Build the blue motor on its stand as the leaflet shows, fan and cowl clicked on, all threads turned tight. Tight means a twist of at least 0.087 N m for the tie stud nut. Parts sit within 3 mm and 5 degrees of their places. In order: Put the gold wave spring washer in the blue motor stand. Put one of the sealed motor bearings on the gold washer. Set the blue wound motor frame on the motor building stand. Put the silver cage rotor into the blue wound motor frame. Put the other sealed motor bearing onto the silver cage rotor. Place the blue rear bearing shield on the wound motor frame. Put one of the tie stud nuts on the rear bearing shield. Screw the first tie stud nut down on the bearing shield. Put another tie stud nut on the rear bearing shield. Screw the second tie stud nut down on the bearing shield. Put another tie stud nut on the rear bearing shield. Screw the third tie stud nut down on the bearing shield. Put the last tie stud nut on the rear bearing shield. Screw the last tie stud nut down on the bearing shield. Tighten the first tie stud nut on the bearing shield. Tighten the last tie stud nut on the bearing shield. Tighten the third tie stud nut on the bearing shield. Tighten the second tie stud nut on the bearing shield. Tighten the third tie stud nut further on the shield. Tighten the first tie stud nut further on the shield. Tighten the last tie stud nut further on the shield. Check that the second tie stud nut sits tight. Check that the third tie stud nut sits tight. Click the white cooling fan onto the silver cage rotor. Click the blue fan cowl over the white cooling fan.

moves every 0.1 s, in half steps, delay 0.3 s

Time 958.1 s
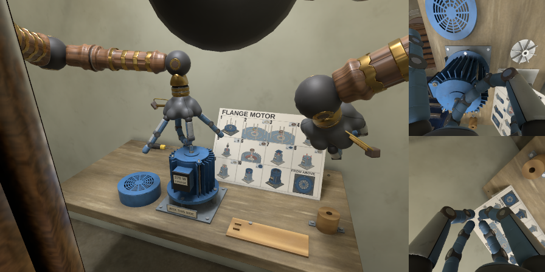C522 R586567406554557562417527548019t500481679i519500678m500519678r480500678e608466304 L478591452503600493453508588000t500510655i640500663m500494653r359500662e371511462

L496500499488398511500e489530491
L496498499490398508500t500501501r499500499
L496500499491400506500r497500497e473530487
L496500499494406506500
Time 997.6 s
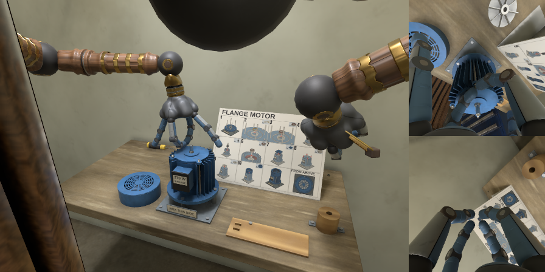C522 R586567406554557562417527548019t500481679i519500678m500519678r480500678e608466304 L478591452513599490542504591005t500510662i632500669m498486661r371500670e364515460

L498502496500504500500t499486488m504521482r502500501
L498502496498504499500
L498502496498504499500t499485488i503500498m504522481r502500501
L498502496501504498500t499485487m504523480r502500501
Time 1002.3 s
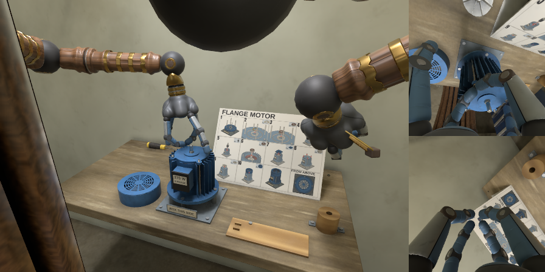C522 R586567406554557562417527548019t500481679i519500678m500519678r480500678e608466304 L478591452511598484576502565004t500509662i616500677m499486661r384500677e366514460

L496504499499520497500t497480481
L496504499500518500500t497480481
L496502499500510500500t497480482
Lt497480482
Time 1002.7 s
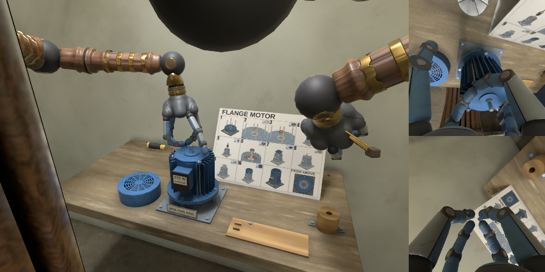C522 R586567406554557562417527548019t500481679i519500678m500519678r480500678e608466304 L478591452511598483582501558004t500509662i616500677m499486661r384500677e366514460

Lt497480482
Lt497480482
Lt498480482
Lt497480482
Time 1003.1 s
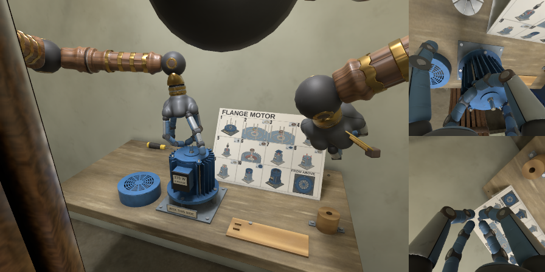C522 R586567406554557562417527548019t500481679i519500678m500519678r480500678e608466304 L478591452510598482585501553004t500509662i616500677m499486661r384500677e366513461

Lt497480482
Lt497480482
L498498499t497480482
Lt497480482
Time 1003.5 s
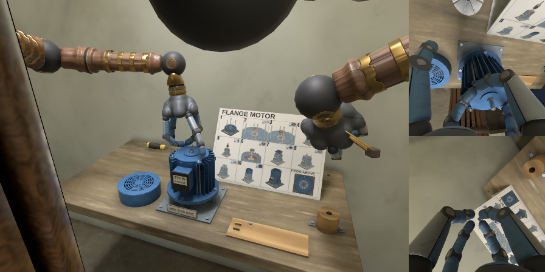C522 R586567406554557562417527548019t500481679i519500678m500519678r480500678e608466304 L478591452510598482585501553004t500509662i616500677m500486661r384500677e366513461

Lt497480482
Lt497480481
Lt498483485m505529470
L496500499t499492494m503514489
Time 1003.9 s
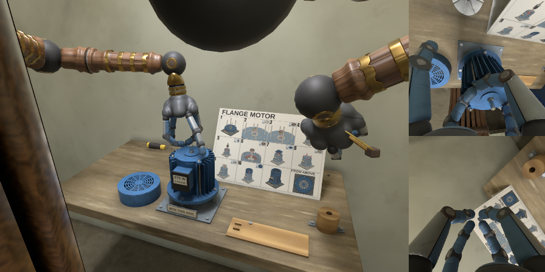C522 R586567406554557562417527548019t500481679i519500678m500519678r480500678e608466304 L478591452510598482585501553004t500509662i616500677m500486661r384500677e367513461

Lt500501500m499500500
Lm500499500
Lt500502500m500498500
Lt500503500m501497500
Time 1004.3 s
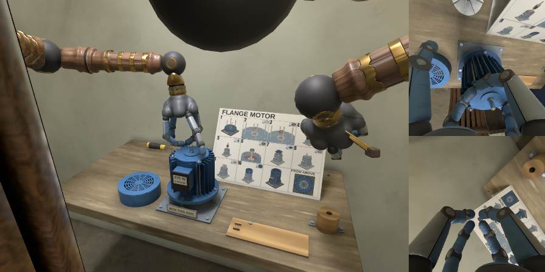C522 R586567406554557562417527548019t500481679i519500678m500519678r480500678e608466304 L478591452510598482585501553004t500509662i616500677m500486661r384500677e366513461

Lt500506500i502500499m500495500r498500499
Lt500510500i515500492m500493501r485500492
Li520500489m500495501r479500489
L498498499i520500488r480500488
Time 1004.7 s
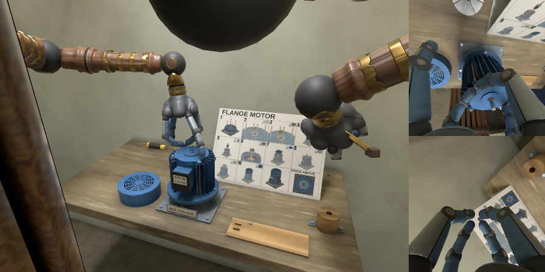C522 R586567406554557562417527548019t500481679i519500678m500519678r480500678e608466304 L478591452510598482585501553009t500512662i616500677m500484661r384500677e366513461

Li516500489r485500489
Li510500492r495500495
Li506500494r495500495
Li504500496r497500497
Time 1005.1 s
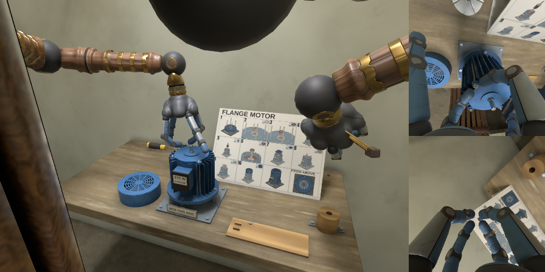C522 R586567406554557562417527548019t500481679i519500678m500519678r480500678e608466304 L478591452510598482585501553023t500521662i637500665m500479662r363500665e366513461

Li505500496r495500496
L497498498500498500500t500499501i505500496m500501501r491500492
L496500499501470503500t500499500m500501500
L493502500501436506500t500493495i499500501m500511492r496500496
L494502498502418508500t500497500i501500499m500503500r495500495e493510496
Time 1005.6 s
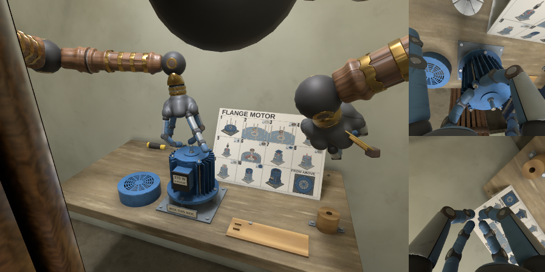C522 R586567406554557562417527548019t500481679i519500678m500519678r480500678e608466304 L478591452510598482585501553023t500521662i644500660m500479662r362500665e367513461

L497500498501414510500t500495497i499500500m500508495r496500497
L499498497501414513500t500502503i501500498m500496504r494500494
L499498497500414514500t500498499i501500499m500502499r495500496
L499500497499414516500t500494496i501500500m500509494r502500501e527508503
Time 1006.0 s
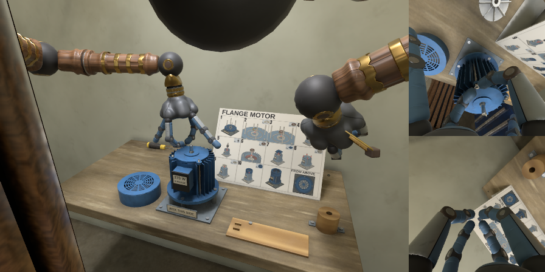C522 R585567406554557562417527548019t500481679i519500678m500519678r480500678e608466304 L477592452512599488551504586013t500517661i645500659m500484660r360500663e364515460

L498500499496416517500t500501501i503500497m500498502r498500498
L498498499497444512500i504500496
L497498501499478504500t500505504m500494505
Lm500497502
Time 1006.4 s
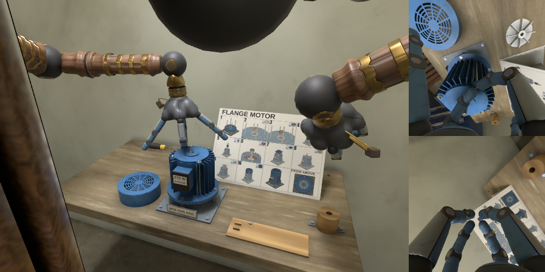C522 R586567406554557562417527548019t500481679i519500678m500519678r480500678e608466304 L477592452507600494487507599006t500513659i641500662m500487659r357500660e367518460

hold
Lt500499500m500501500
L499498497499496502500t500495500m500505500
L499496497499490502500
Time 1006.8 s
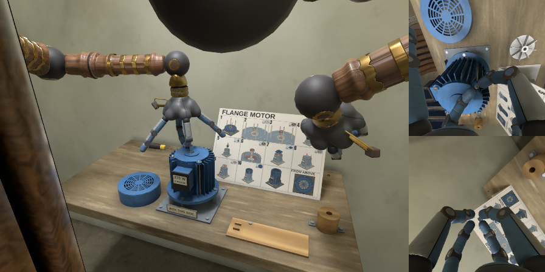C522 R586567406554557562417527548019t500481679i519500678m500519678r480500678e608466304 L477592452504600494469507595016t500518663i645500658m500482663r354500657e370519460

L499496497t500495500m500505500
L498498499500498500500t500500499m500505500
Lt500500499m500505500
Lt500497498m500502498
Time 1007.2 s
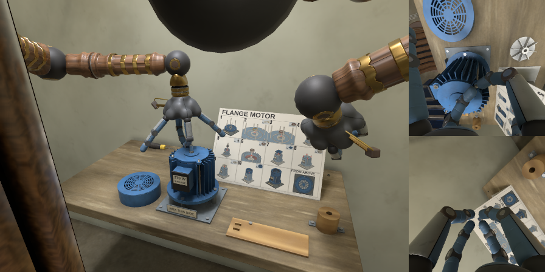C522 R586567406554557562417527548019t500481679i519500678m500519678r480500678e608466304 L477591452504600494465507594009t500514663i645500658m500486663r354500657e370519460

Lt500495498i498500502m500504496r503500503
Li496500504m500504496r504500504
Lt500496498i495500504m500506496r505500504
Li495500504m500507495r505500504
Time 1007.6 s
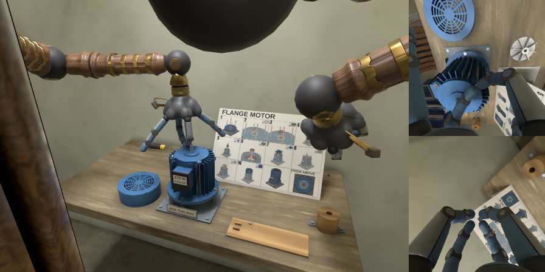C522 R586567406554557562417527548019t500481679i519500678m500519678r480500678e608466304 L478591452504600494465507593005t500513663i645500658m500489663r354500657e371519460

Lt500496497m500508494r505500503
L497500498500502500500t500495497i497500502m500509494r503500503
hold
L497500498501504498500t500494496i496500503m500510493r503500502
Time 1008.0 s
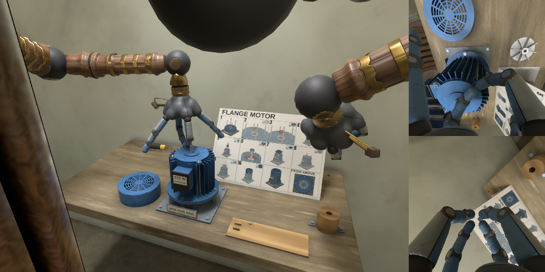C522 R586567406554557562417527548019t500481679i519500678m500519678r480500678e608466304 L477591452504600494465507593005t500512663i640500663m500488663r360500662e370519460

Lt500493495m500511492r500500499
L497502498500504500500m500512491r499500499
Lt500492494i498500501m500512490r502500501
L498502499500502500500
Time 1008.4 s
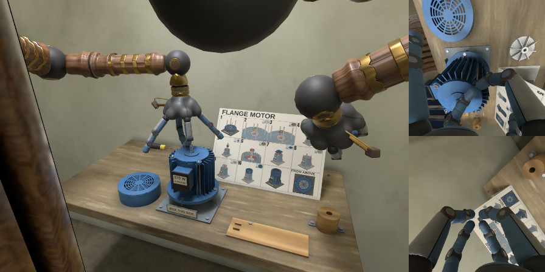C522 R586567406554557562417527548019t500481679i519500678m500519678r480500678e608466304 L477591452504600494467507594004t500512663i636500665m500488663r364500666e370519460

L498502499501504498500t500491493i498500501m500514489r504500503
hold
Lt500490493i499500501m500515488r502500502
L497502498500504500500
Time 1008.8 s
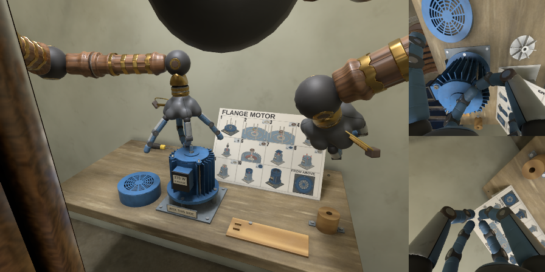C522 R586567406554557562417527548019t500481679i519500678m500519678r480500678e608466304 L477591452504600494469507595004t500512663i634500667m500488663r365500666e371519460

Lt500489492i498500502m500517487r502500501
L497502498501504498500
Lt500488491i498500502m501518485r502500501
L498502499498504499500
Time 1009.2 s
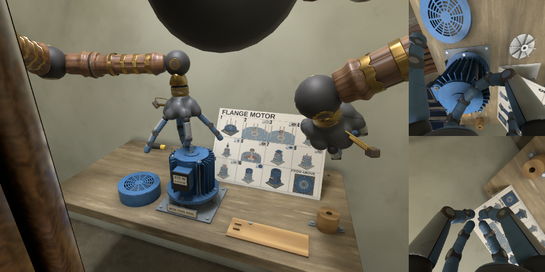C522 R586567406554557562417527548019t500481679i519500678m500519678r480500678e608466304 L477591452504600494471507596004t500512663i633500668m500488663r367500668e370519460

L498504499498504499500t500488490m501520484r502500501
Lt500487489i500500499m501520483r502500501
L497504498501502498500i501500499m500521482r502500501
L497504498501504498500t500486489i499500500
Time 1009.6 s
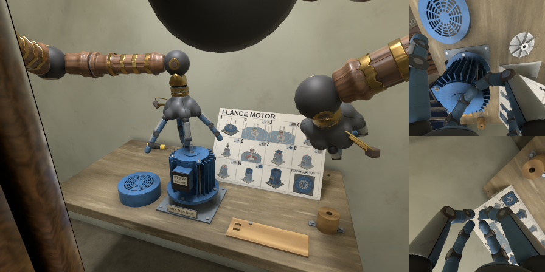C522 R586567406554557562417527548019t500481679i519500678m500519678r480500678e608466304 L477591452505600494474507596004t500512663i631500669m500488663r369500669e370519460

L497504498500504500500t500486488i497500502m500522481r502500501
L497504498500504500500
L497504498500504500500t500485487i496500502m500523480r502500501
L497504498500504500500m500524479r502500501
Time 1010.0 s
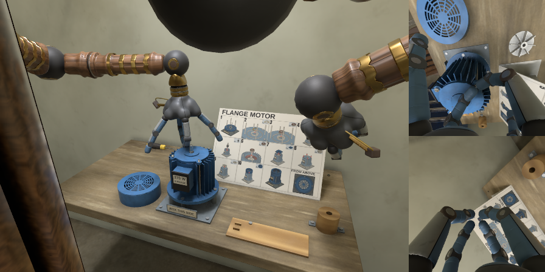C522 R586567406554557562417527548019t500481679i519500678m500519678r480500678e608466304 L477591452505600494476507597004t500512663i630500669m500488663r371500670e369519460

L497504498501504498500t500484486i498500501m500525478r502500502
hold
L498504499500504500500t500483485i498500501m501526477r502500501
L498504499500504500500
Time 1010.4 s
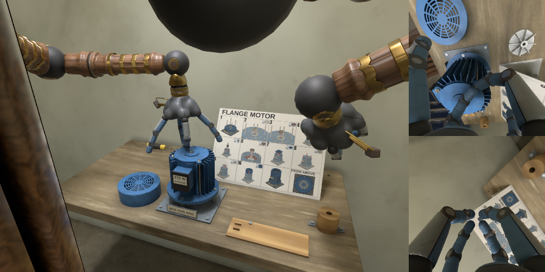C522 R586567406554557562417527548019t500481679i519500678m500519678r480500678e608466304 L477591452505600494478507597004t500512663i626500672m500488663r374500671e370518460

Lt500482484i498500501m501527475r502500501
L497504498501504498500
Lt500481483i498500501m501528473r502500501
L498504499498504499500
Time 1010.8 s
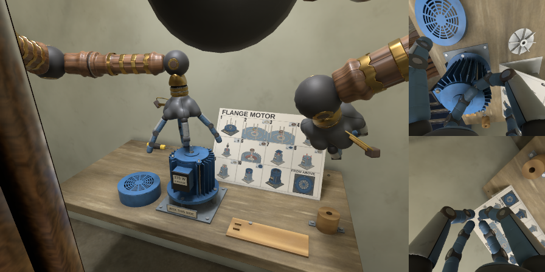C522 R586567406554557562417527548019t500481679i519500678m500519678r480500678e608466304 L477591452505600494480507598004t500512663i624500673m500488663r376500673e369518460

L498504499498504499500t500481482i498500501m501529472r502500501
L497504498501504498500
Lt500480481i498500501m500530470r502500501
L497504498500504500500e502496501
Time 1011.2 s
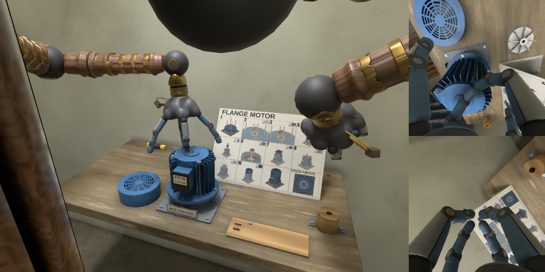C522 R586567406554557562417527548019t500481679i519500678m500519678r480500678e608466304 L477591452506600494483507598004t500512663i623500673m500488663r378500674e369518460

Lt500479480i497500502m500531469r502500501e503494502
hold
Lt500479479i497500501m498532468r502500501
hold
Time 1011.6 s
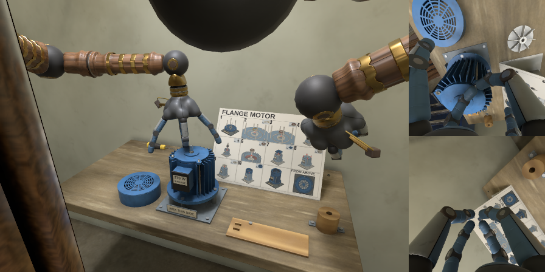C522 R586567406554557562417527548019t500481679i519500678m500519678r480500678e608466304 L478591452506600494485507599004t500511662i621500674m502488663r380500675e369518460

Lt500478479i498500501m497533467r503500501
hold
hold
hold
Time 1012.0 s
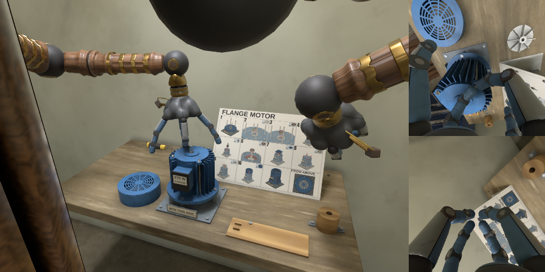C522 R586567406554557562417527548019t500481679i519500678m500519678r480500678e608466304 L478591452506600494485507599003t500511662i617500676m502488663r381500675e369517460

Lt500477478i498500501m497533466r501500501
hold
L495504497499510497500
L495504497501522496500
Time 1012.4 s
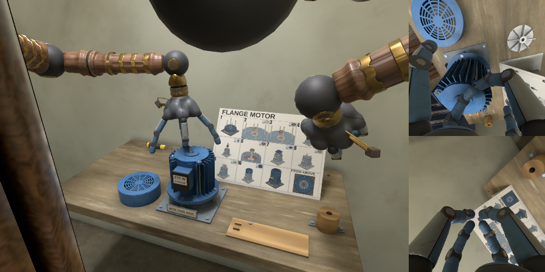C522 R586567406554557562417527548019t500481679i519500678m500519678r480500678e608466304 L478591452506600494485507599003t500511662i617500677m502488663r384500676e369517460

L495504497502526494500
L495504497502526494500
L497504498499520497500
hold
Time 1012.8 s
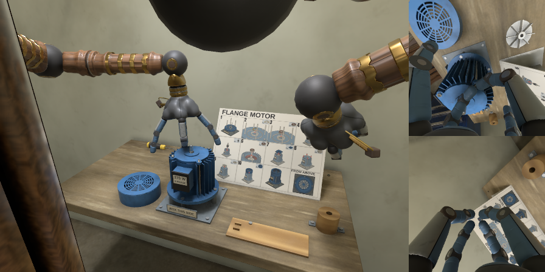C522 R586567406554557562417527548019t500481679i519500678m500519678r480500678e608466304 L478591452508600494495506600004t500511663i616500677m502488663r384500677e368517460

L497504498500502500500
hold
hold
hold
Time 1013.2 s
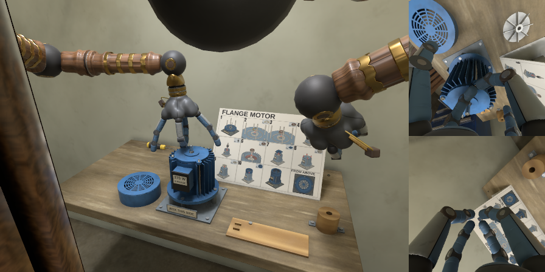C522 R585567406554557562417527548019t500481679i519500678m500519678r480500678e608466304 L478591452509599493506506600004t500511663i616500677m501488663r384500677e367517460

hold
hold
hold
L497504498499512497500
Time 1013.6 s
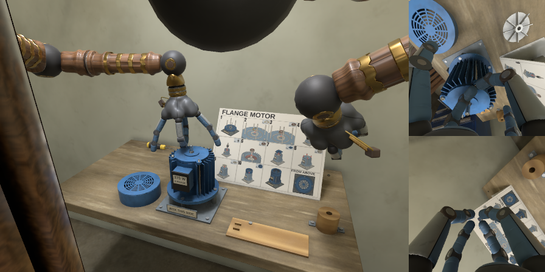C522 R586567406554557562417527548019t500481679i519500678m500519678r480500678e608466304 L478591452509599493506506600004t500511663i616500677m501488663r384500677e367517460

L497504498501524496500
L497504498502528494500
L498504499501526496500
L498504499499518497500
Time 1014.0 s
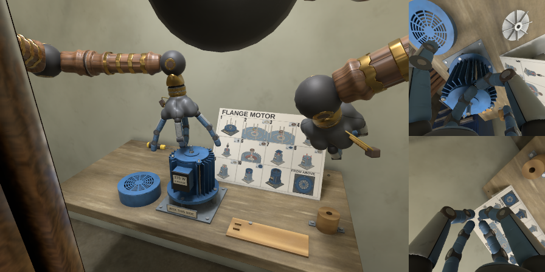C522 R586567406554557562417527548019t500481679i519500678m500519678r480500678e608466304 L477591452510599493511506599004t500511663i616500677m500488663r384500677e367517460

hold
hold
hold
hold
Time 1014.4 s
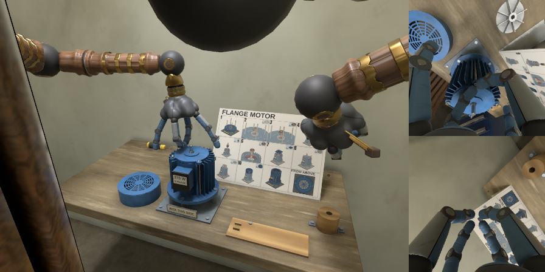C522 R586567406554557562417527548019t500481679i519500678m500519678r480500678e608466304 L478591452511599491527506596004t500511663i615500677m501488663r384500677e366516460

hold
Lt500477476m497533466
hold
hold
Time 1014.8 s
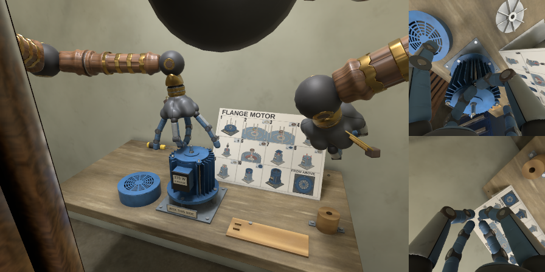C522 R586567406554557562417527548019t500481679i519500678m500519678r480500678e608466304 L478591452511599491527506596004t500511663i615500677m501488663r384500677e366516460

hold
hold
hold
hold
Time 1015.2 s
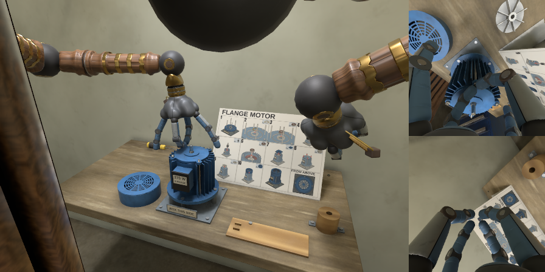C522 R586567406554557562417527548019t500481679i519500678m500519678r480500678e608466304 L478591452511599491527506596003t500511663i615500677m502488663r384500677e366516460

hold
hold
L496504499
hold
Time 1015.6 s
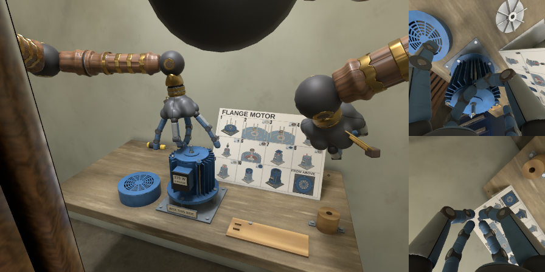C522 R586567406554557562417527548019t500481679i519500678m500519678r480500678e608466304 L478591452511599491527506596003t500511663i615500677m502488663r384500677e366516460

hold
hold
Lt501477476m495533467
hold
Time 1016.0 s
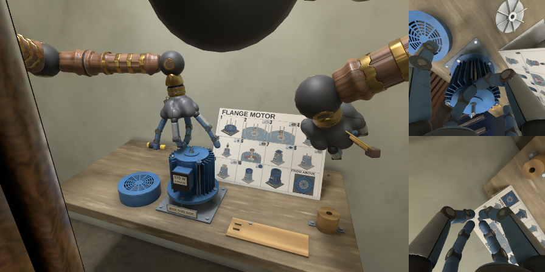C522 R586567406554557562417527548019t500481679i519500678m500519678r480500678e608466304 L478591452511599491527506596003t500511663i615500677m502488663r384500677e366516460

hold
hold
hold
hold
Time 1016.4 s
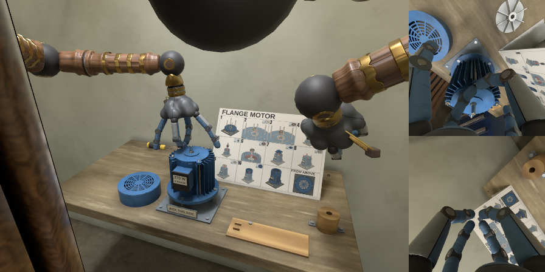C522 R586567406554557562417527548019t500481679i519500678m500519678r480500678e608466304 L478591452511599491527506596003t500511663i615500677m502488663r384500677e366516460

hold
hold
hold
hold
